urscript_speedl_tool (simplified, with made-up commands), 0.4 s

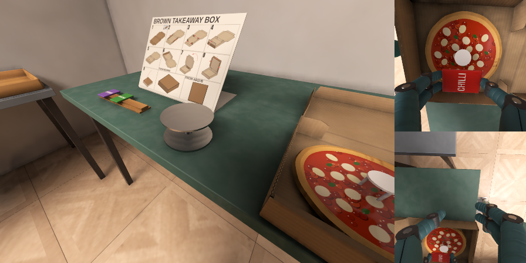R 462 59 -95, 0 100 1, -52 1 -85, 54, tips 0 -36 145, 12 35 146, -12 35 146. L 315 127 94, 0 100 -1, 63 1 78, 66, tips 0 44 146, 12 -39 146, -12 -39 146. Base. Head 31 38. Camera 234, 0 61 79, 100 0 0

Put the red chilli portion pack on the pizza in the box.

right: speedl(in_tool([0.000, 0.000, 0.000, 0.00, 0.00, 0.00]), a=5)
right: rq_move(145)
right: set_thumb([0.000, 0.000, 0.000])
right: set_index([0.000, 0.000, 0.000])
right: set_middle([0.000, 0.000, 0.000])
left: speedl(in_tool([-0.051, 0.004, 0.122, 0.01, 0.01, 0.02]), a=5)
left: rq_move(151)
left: set_thumb([0.000, 0.000, 0.000])
left: set_index([0.000, 0.000, 0.000])
left: set_middle([0.000, 0.000, 0.000])
set_base([0.000, 0.000, 0.000])
set_head([0.00, 0.00])
